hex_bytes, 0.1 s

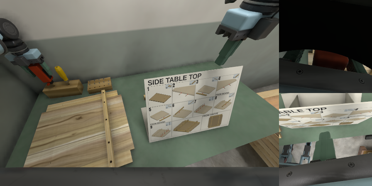R 246 171 272, 0 100 1, 94 -1 35, 0. L -518 347 425, 1 100 -1, 98 -1 18, 70. Base. Head 0 50. Camera 516, 0 77 64, 100 0 0

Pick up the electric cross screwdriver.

800800800800800800FEF800800800800800800B99800800800800800
